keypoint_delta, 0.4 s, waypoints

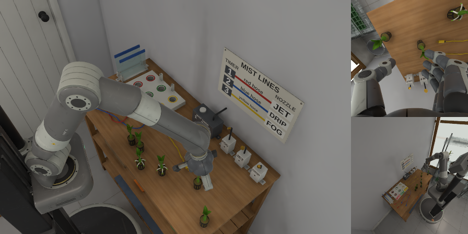R 107 1049 576, 14 99 5, -30 0 95, 71, tips 0 -48 176, 30 46 178, 0 46 178, -30 46 178. Camera 1258, 0 77 64, 100 0 0

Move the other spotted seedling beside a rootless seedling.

R495511559501501497498500505t500499500i500500500m500501500r500500500
